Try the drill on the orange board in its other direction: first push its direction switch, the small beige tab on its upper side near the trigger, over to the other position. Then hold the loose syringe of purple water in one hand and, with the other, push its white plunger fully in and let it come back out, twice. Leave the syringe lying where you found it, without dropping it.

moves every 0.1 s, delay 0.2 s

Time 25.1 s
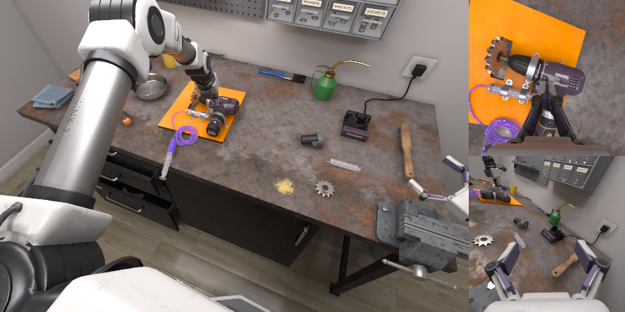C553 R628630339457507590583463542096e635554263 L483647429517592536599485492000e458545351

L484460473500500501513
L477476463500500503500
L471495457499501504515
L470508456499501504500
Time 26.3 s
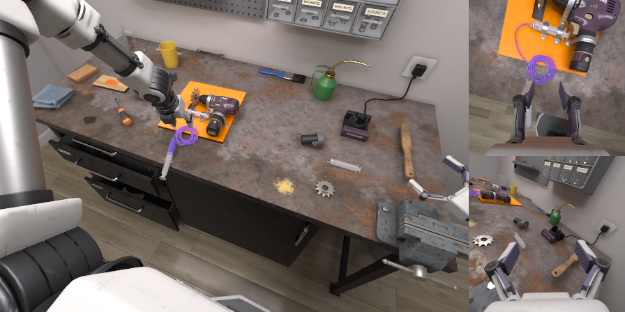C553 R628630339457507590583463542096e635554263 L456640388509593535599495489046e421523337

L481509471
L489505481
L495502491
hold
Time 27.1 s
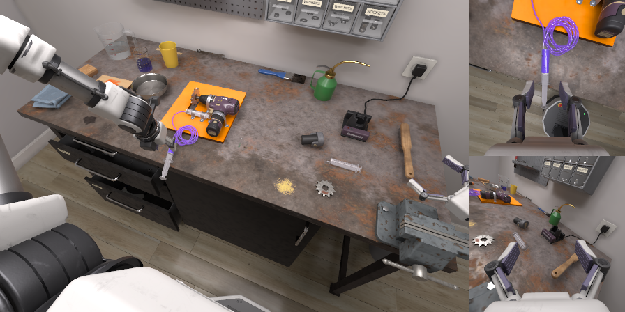C553 R628630339457507590583463542096e635554263 L446645371504594534599499489046e399532332

L499505502
L499512504
L499520507
L498526509
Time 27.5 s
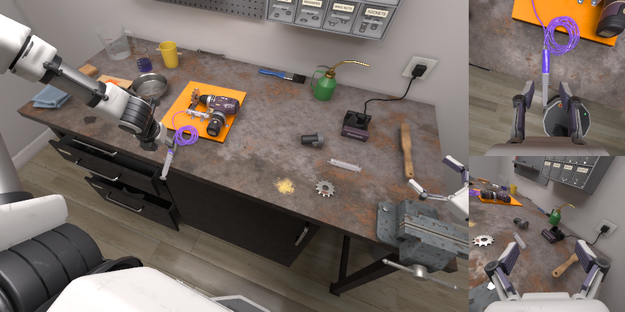C553 R628630339457507590583462542096e635554263 L446646371504594535599500489046e400532333

L498527507
L499525504500500500500
L499519501
L499513500
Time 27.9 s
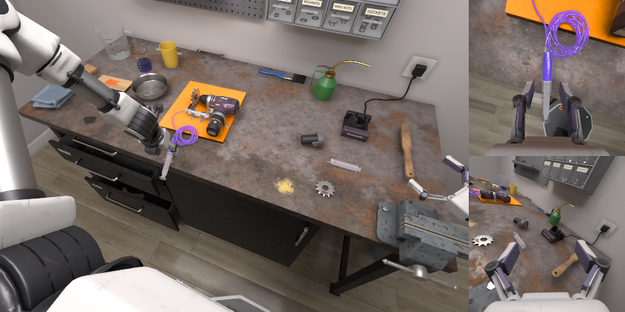C553 R628630339458507590583463542096e635554263 L445655375504594534599500489046e408536339

L500507499
hold
hold
L499499499500500500490
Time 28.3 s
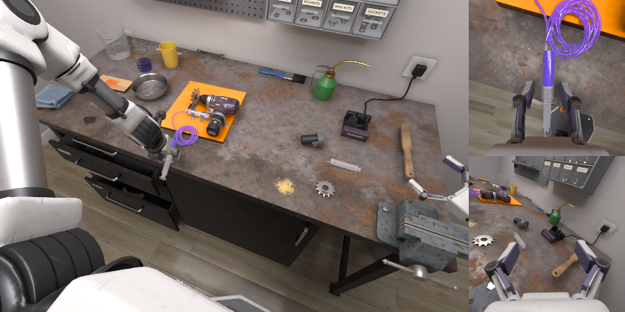C553 R628630339457507590583462542096e635554263 L445663375504594534599500489046e413540343

L499499499
hold
hold
hold
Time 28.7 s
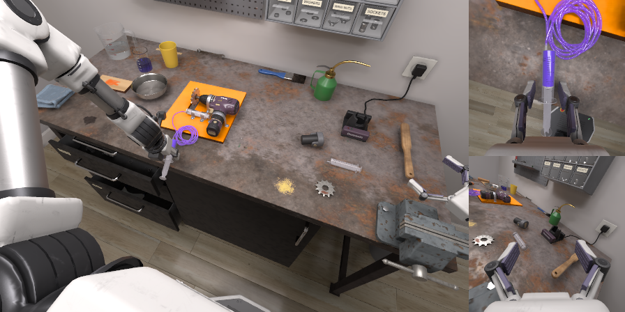C553 R628630339457507590583462542096e635554263 L445663376504594534599500489036e413540343

L500499499500500500477
hold
hold
hold
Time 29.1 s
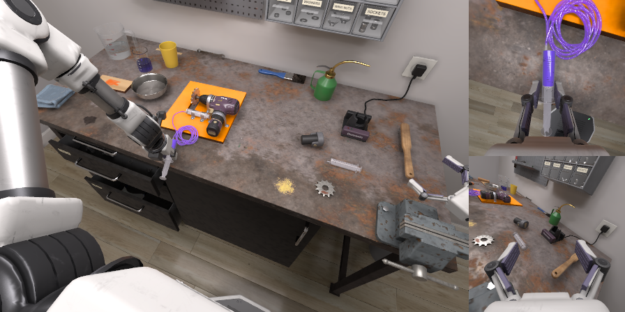C553 R628630339457507590583462542096e635554263 L445663376504594534599500489021e413540344

hold
L499500500501500500492
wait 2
R494499502500498500500 L500489499
R487499505499496500500 L501478499500499499500
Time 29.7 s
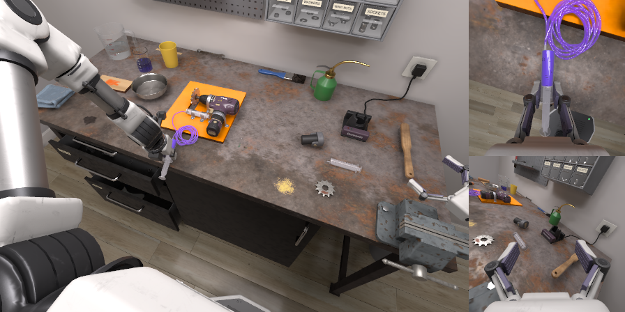C553 R628630339457507590583462542096e635554263 L445663376504594534599500489020e413540344

R478498508499493500500 L506467499499495498500
R471497510498491500500 L512463500500490497500
R467498513498489499500 L519471500500486496500
R464499515498487499500 L523484501500483495500
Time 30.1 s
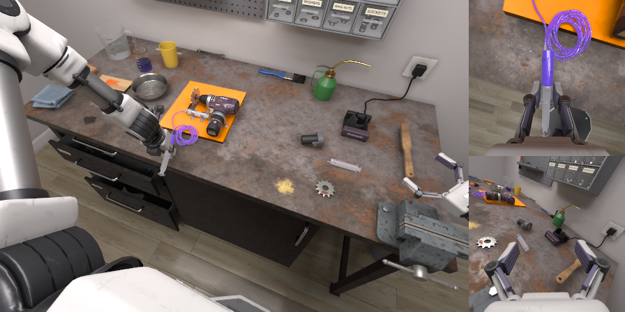C553 R623630341452508588580463547096e633553266 L446655375504594534600499492020e409535339

R462499516498487500500 L526491502499481495500
R461498516497487500500 L526493501499481494500
R461498515498487500500 L525493500500481494500
R461497514498487499492 L525493500500481494500
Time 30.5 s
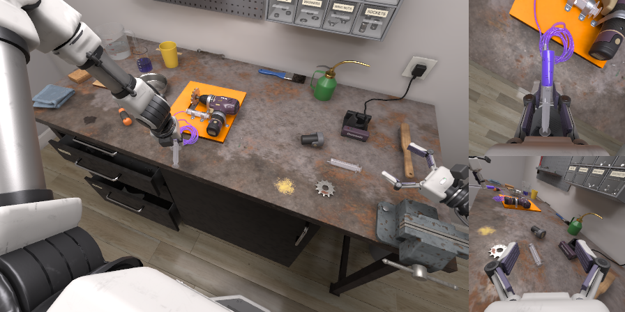C553 R608630348438511578570464561096e624553276 L455647376501594534598493516020e424525340

R461497514498487499500 L525493500500481494500
R462497515498487500483 L525493500500481494500
R462498515498487500500 L525493501500481494500
R462498515498487500492 L525493501500481494500
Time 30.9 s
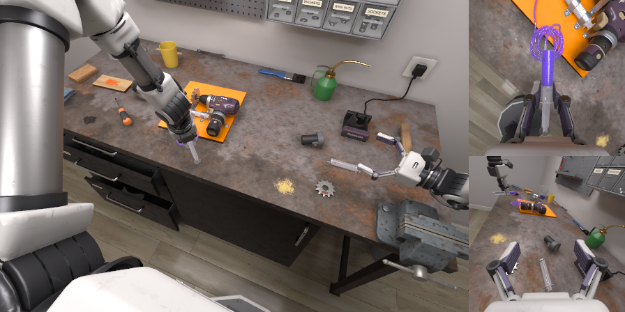C553 R592629355425515564557466575088e613553285 L466644377499594534589486543020e444520339

R462498514498487500500 L525493500500481494500
R462498514498487499492 L525493500500482494500
R462498515498487499500 L525493500500482494500
R462498515498488500492 L525493500500481494500
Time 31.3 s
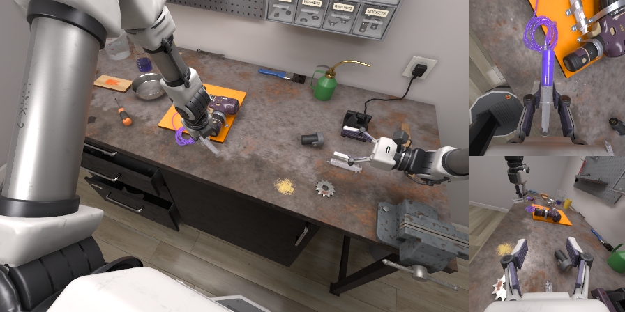C553 R577629361415516550543469584071e601556292 L475642378497594533575480563020e461516336

R462497515498488500500 L525493500500481494500
R463498514498488500491 L525493500500481494500
R464499512498490500500 L524494499499481494500
R464500510498492500500 L524494499499481494500
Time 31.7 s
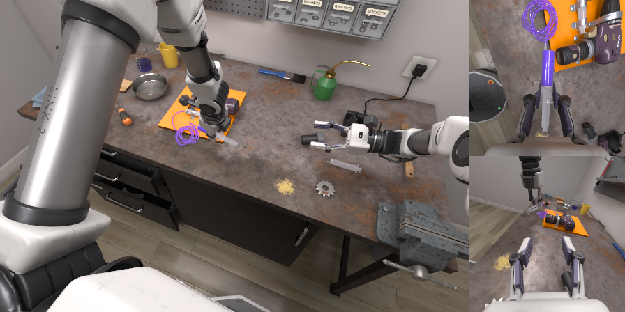C553 R559628368406519529524472593055e590563298 L487639379495595532549474583020e475515331

R467501509499494500500 L523494500500482494500
R469502507500496500500 L522494500500483494500
R471503504500498500500 L517495499500486495500
R473503503 L512496499500490497500
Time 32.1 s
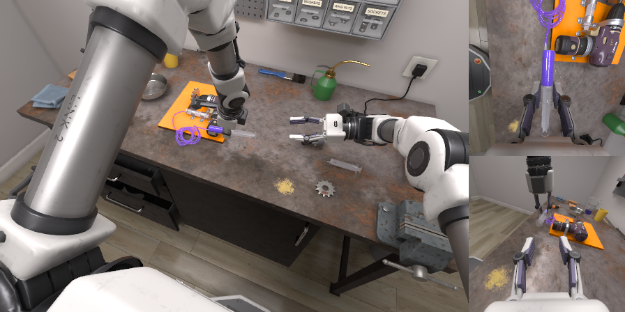C553 R544628374403520516510475596046e581573301 L498636379494595530523472593020e486516326

R480503502 L505498499
R486502500 L502499499500499499500
R493500499
R497499498
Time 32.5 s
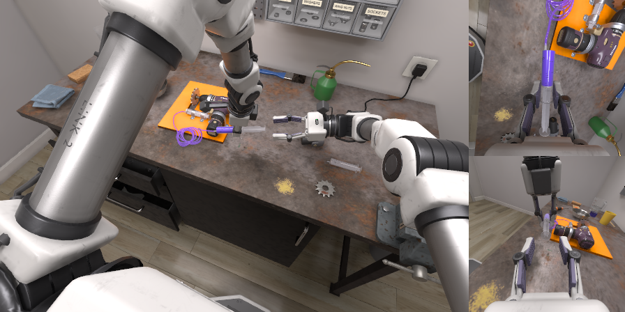C553 R533630376403520514508475596046e575577302 L503635380494595529508471595020e490516324

hold
hold
hold
hold
hold
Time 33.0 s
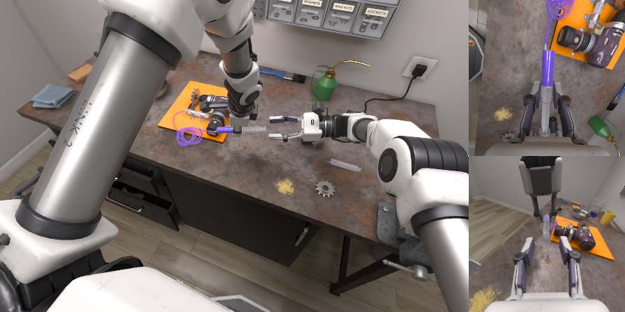C553 R531631376403520514509475596046e573577302 L503635380495596529508471596020e490516324

R500498496
R500497496
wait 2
R500499497
hold
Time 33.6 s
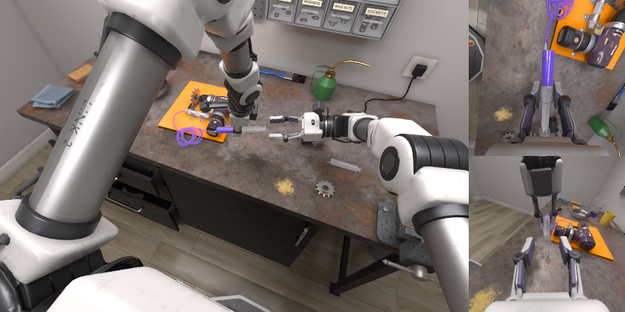C553 R531630376403520514509475596046e573575302 L503635380495596529508471596020e490516324

R499499498
R493500499500500499500
R488501499500500498500
R486501500500500498500
R488501500500500498500
hold
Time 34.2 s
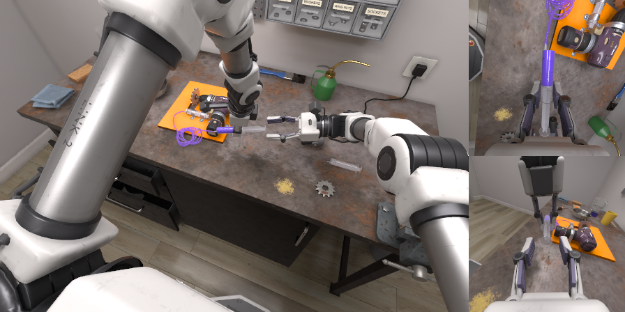C553 R529631376403522514508475596046e572575303 L503635380494596529508471596020e490516324

hold
R500499497500500500491
hold
hold
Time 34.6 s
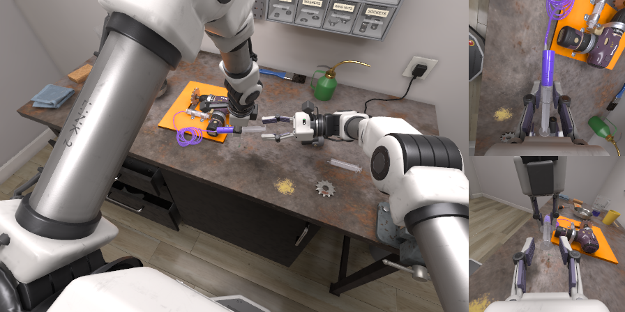C553 R526631377404523514508475596046e570575303 L504635380495596529508471596020e490516324

hold
R500498498500500500477
hold
hold
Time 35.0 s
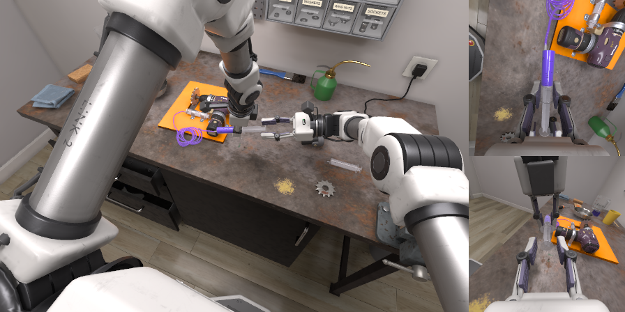C553 R525631377404523514508475596037e570575303 L503635380495596529508471596020e490516324

hold
hold
R497500498
R492501499501500501490
R487502500
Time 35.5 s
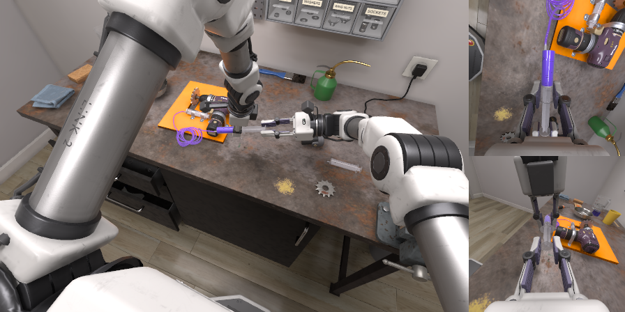C553 R525631377404524514508475597021e570575303 L503635380495596529508471595020e490516324

R483502500501501500500
R481502500
R480503501 L504497498
R481502501
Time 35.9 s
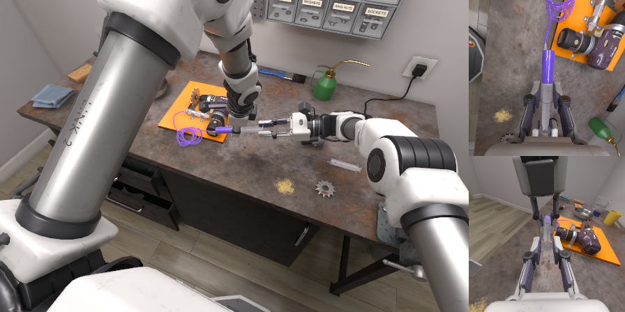C553 R523632377404523514508475597021e569576303 L502635380494595529508471596020e489516324

R485502500
hold
hold
hold
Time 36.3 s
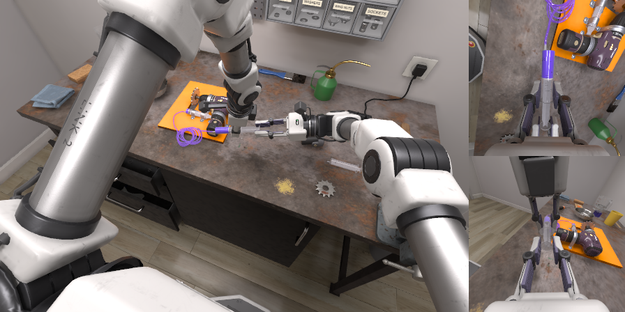C553 R521632377404523513507475597021e567577303 L502635380493595529507471596020e490516324

hold
hold
hold
R496499498
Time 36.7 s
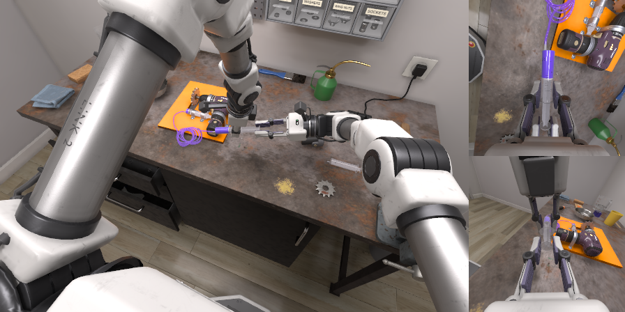C553 R521632377404523514508475596021e567577303 L502635380493595529507471596020e490516324

R505497497
R513495495
R519494494
R521494494
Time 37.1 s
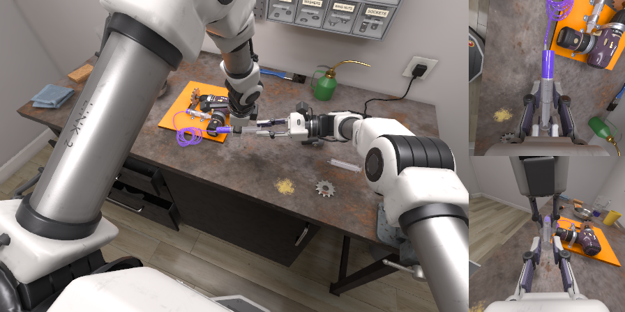C553 R522632377404523514508475596021e568576303 L503635380494595529508471595020e490516323

R520495495
R516496496
R510497496
R502499497
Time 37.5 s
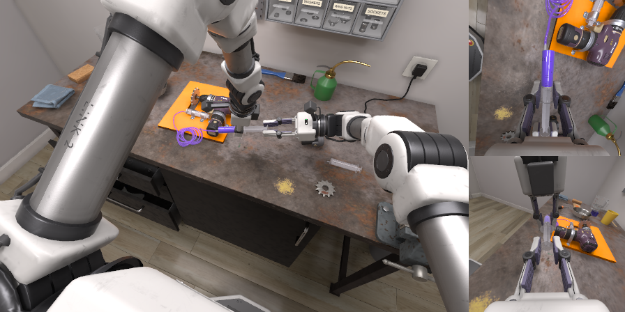C553 R527631376404523515509474596021e570574303 L505634380495595530508471595020e491516323

R493501499
R485503501
R478505502500500500500
R476505501 L501499499500500500500
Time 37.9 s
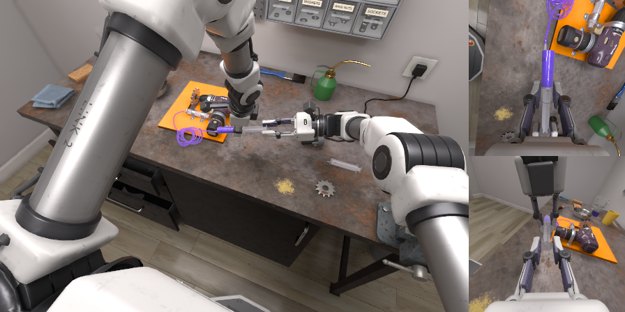C553 R526631377404523514508475596021e570575303 L504635380494596529508471595020e490516323

R476504501
R480502500 L505497498
hold
R487501499
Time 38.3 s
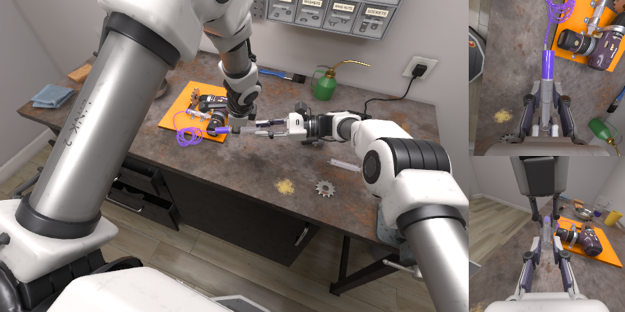C553 R521633377404523513507475597021e568578303 L502635380493596529507472596020e489516324

R488501499
R495499498
R504497497
R512495495
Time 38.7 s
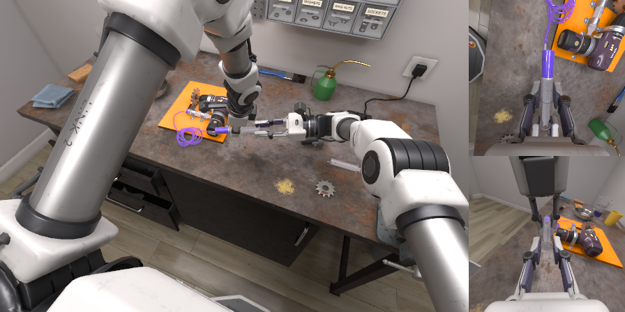C553 R521633378404523513508475597021e567578303 L502635380493596529507472596020e490516324

R519494494
R521493494
R521494494
R516495495
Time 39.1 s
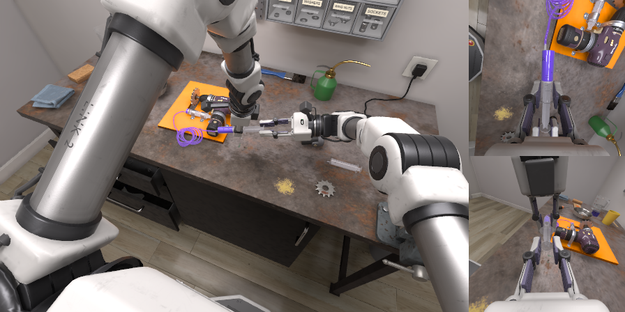C553 R525631377404523515508474596021e569575303 L504635380494595529508471595020e491516323

R510497496
R502499497
R496501498500500500525
R496500498
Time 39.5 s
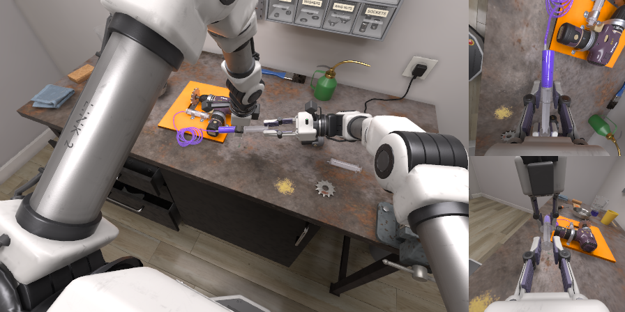C553 R527631377404523515508474596021e571574303 L505634379495596529508471595020e491516323

hold
hold
R500499498
hold
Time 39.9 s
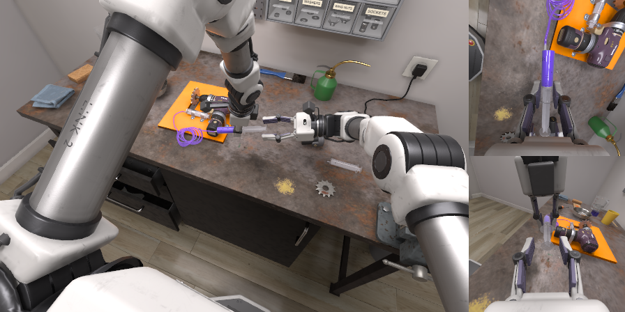C553 R526631377404523515509474596046e570574303 L504635380494596529507472596020e490516323

hold
hold
R511494496
R525489494 L499499498
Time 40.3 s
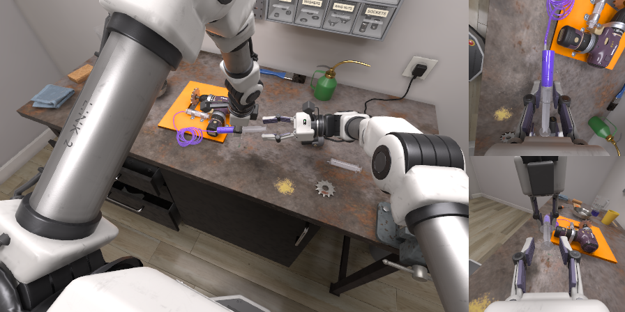C553 R526631377404523515509475596046e570575303 L504635380494596529508472596020e490516323

R538485492 L496500498500503501500
R545483491 L491501498500507502500
R545482491 L484503498501512504500
R541483491 L479504498501515505500
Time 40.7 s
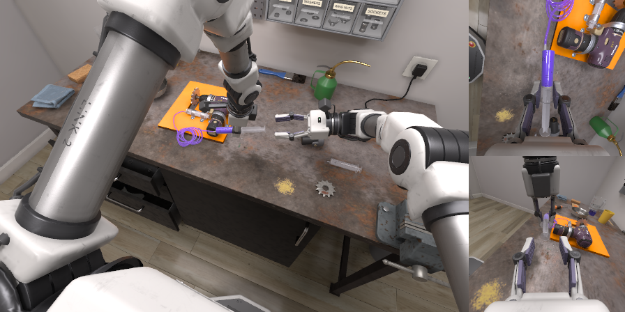C553 R537627375404523515509474596046e575571302 L502635379494596529511472595020e489516324

R532486493 L476506497501518505500
R521491495500499500500 L475506497501518505500
R510495496 L475506497501519506500
L474506497501519506500
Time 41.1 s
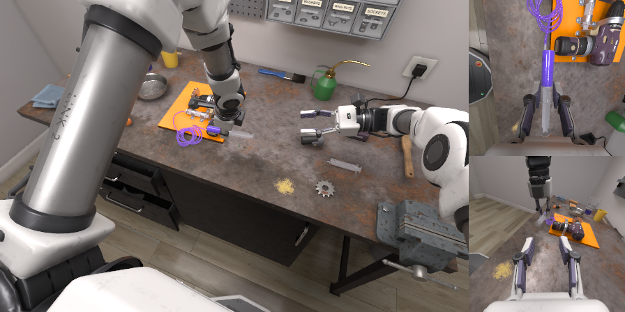C553 R553621373404523515509474596046e585567300 L494637379496595531534472590020e482515328

L474506497500519506500
L474506497500519506500
L474507496501519506500
L475507496501519506500
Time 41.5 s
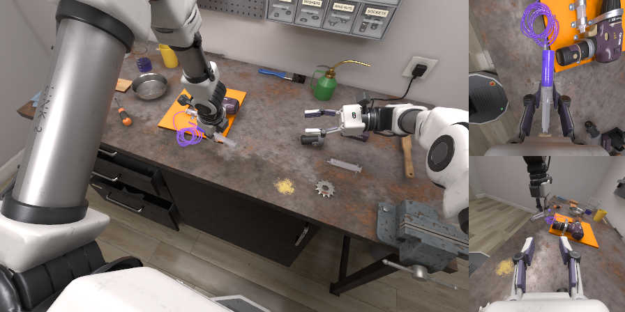C553 R555621372404523514508475596046e587567299 L484640379497595532559476577020e471516333

L475506496501519506500
L476506496501518506500
L476506496501518506500
L476506496501518506500
